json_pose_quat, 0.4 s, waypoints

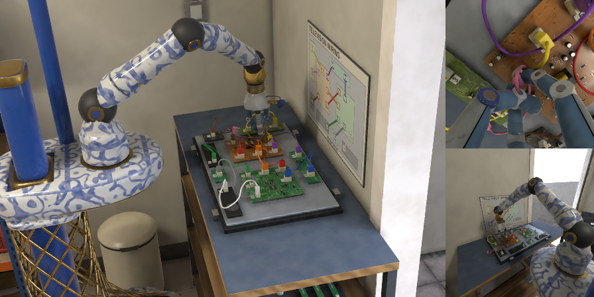R 576 126 66, 3 -3 -100, -96 -28 -2, 10, tips 0 18 121, 13 2 149, -5 -5 144. Base. Camera 104 -1693 1053, 16 86 -49, 97 -22 -6
{"arm": {"position": [0.576, 0.126, 0.066], "rotation": [0.000, 0.799, -0.601, 0.021], "gripper": 0.010, "thumb": [0.000, 0.018, 0.121], "index": [0.013, 0.002, 0.149], "middle": [-0.005, -0.005, 0.144]}, "base": [0.000, 0.000, 0.000]}

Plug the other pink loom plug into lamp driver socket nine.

{"arm": {"position": [0.576, 0.128, 0.057], "rotation": [0.023, 0.808, -0.587, 0.037], "gripper": 0.000, "thumb": [0.000, 0.017, 0.122], "index": [-0.001, -0.001, 0.143], "middle": [0.003, -0.002, 0.141]}}
